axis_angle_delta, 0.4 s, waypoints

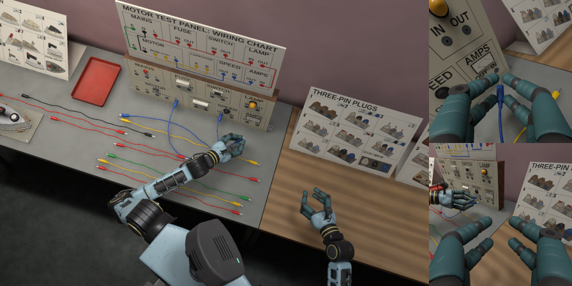R 501 -128 210, 55 78 -29, 82 -58 0, 22, tips 18 -19 131, 19 19 131, -19 20 131, -19 -19 131. L 552 215 101, 93 -19 -32, -31 -87 -38, 3, tips 19 10 131, 19 -10 131, -19 -12 132, -19 12 132. Base. Camera -62 -97 1682, 32 22 -92, 61 -79 2

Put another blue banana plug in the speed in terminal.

right position: 0.0 0.0 0.0; rotation: 0.11 -0.17 -0.98 0.2; gripper: 2.3; middle: 0.0 0.0 0.0; ring: 0.0 0.0 0.0
left position: 0.1 3.9 -1.5; rotation: 0.35 -0.11 0.93 25.0; gripper: 0.2; thumb: 0.0 0.0 0.0; index: 0.0 0.0 0.0; middle: 0.0 1.5 -0.6; ring: 0.0 -1.4 -0.6
base: 0.0 0.0 0.0
